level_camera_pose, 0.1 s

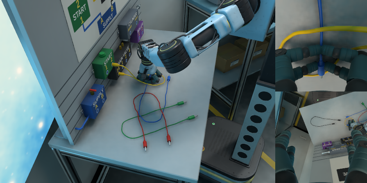R 299 225 1190, 0 100 0, -53 0 -85, 112, tips 19 -66 131, 19 66 131, -19 66 131, -19 -66 131. L -1 846 976, 2 100 5, -95 0 30, 0, tips 19 4 105, 19 -5 105, -19 -11 107, -19 12 107. Base. Camera 835, -5 68 73, 100 7 0
R575556547500600500447500415112t500500500i500500500m500500500r500500500 L500711494502600505405500530000t500500500i500500500m500500500r500500500 B500500500

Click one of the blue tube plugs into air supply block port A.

L501708494502600505405500530000t500486487i500520478m500523475r500477475
